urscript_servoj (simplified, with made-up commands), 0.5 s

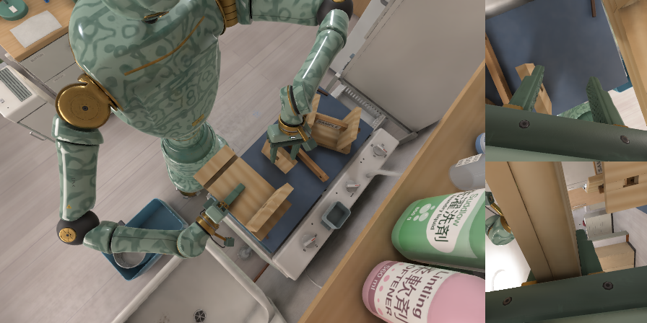R joints 49 52 -58 98 -41 60 -19, 449 -102 1088, 0 100 0, -2 0 -100, 26. L joints 108 33 -98 111 -118 80 23, 479 60 1107, 30 -26 -92, -58 -81 3, 55. Torso joints 378. Base. Camera 501 -222 1776, -15 26 -95, 73 68 7
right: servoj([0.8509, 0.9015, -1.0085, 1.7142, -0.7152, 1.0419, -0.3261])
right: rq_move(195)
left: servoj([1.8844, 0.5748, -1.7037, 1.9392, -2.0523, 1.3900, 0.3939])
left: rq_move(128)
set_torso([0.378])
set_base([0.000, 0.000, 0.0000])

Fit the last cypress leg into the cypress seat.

right: servoj([0.8479, 0.8999, -1.0065, 1.7140, -0.7142, 1.0422, -0.3337])
right: rq_move(218)
left: servoj([1.8351, 0.6215, -1.8211, 2.1022, -2.2991, 1.4727, 0.8674])
set_torso([0.379])
set_base([0.000, 0.000, 0.0002])
